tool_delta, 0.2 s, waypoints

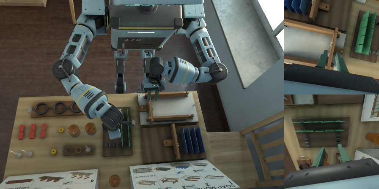R -35 976 287, 0 100 0, 28 0 -96, 42. L 166 995 491, 4 92 -40, -100 0 -9, 28. Base. Camera 1914, 10 88 46, 99 -11 0

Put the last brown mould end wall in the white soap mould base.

R500501499 L572458519500492499500 B499500500
